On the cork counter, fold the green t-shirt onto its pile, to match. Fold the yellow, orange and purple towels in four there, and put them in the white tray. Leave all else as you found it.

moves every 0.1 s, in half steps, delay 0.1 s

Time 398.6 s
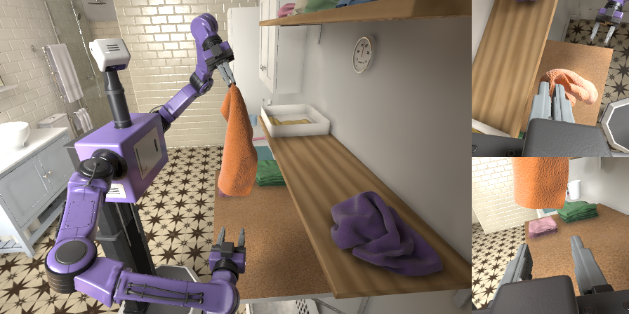C528 R492638390511503599599500489049e406610339 L494540454540577450409537483006e456553543

hold
hold
hold
hold
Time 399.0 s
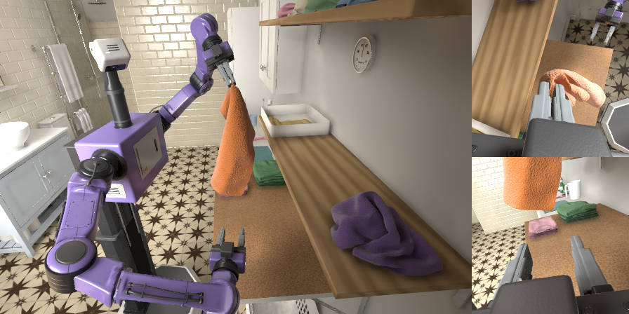C528 R492638390511503599599500489049e406610339 L494540454540577450409537483006e456553543

hold
hold
hold
hold
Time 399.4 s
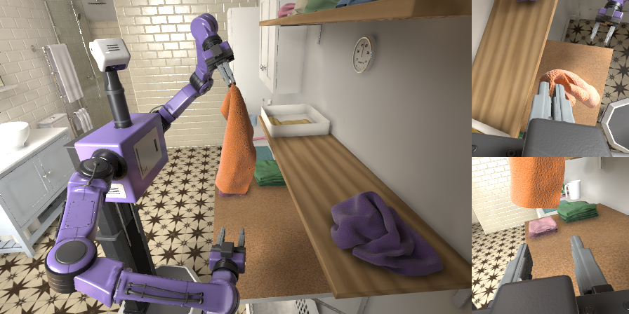C528 R492638390511503599599500489049e406610339 L494540454540577450409537483006e456553543

hold
hold
hold
hold
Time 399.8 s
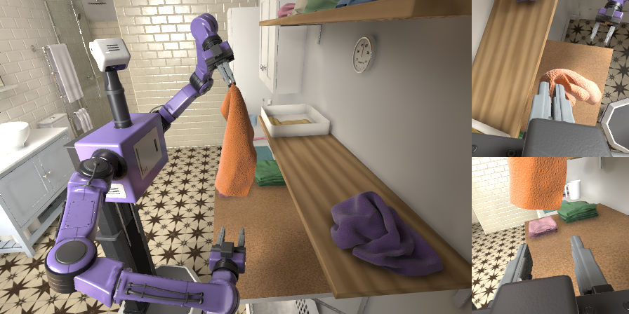C528 R492638390511503599599500489049e406610339 L494540454540577450409537483006e456553543

hold
hold
hold
hold
